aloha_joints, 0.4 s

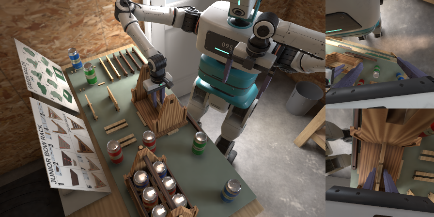R joints 110 49 -118 125 -87 72 6, 364 -199 87, 0 0 -100, 92 -40 0, 28. L joints 138 41 -93 122 -45 94 -98, 273 137 334, 0 0 -100, 0 100 0, 128. Torso joints 389. Base. Camera 945 258 967, -50 -37 -78, -60 80 0
[2.402, 0.718, -1.629, 2.135, -0.781, 1.649, -1.708, 1.00, 1.916, 0.856, -2.067, 2.177, -1.511, 1.258, 0.098, 0.22, 0.389, 0.000, 0.000, 0.000]

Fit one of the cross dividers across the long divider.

[2.402, 0.719, -1.628, 2.137, -0.781, 1.649, -1.708, 1.00, 1.937, 0.862, -2.050, 2.181, -1.483, 1.281, 0.091, 0.22, 0.389, 0.000, 0.000, 0.000]
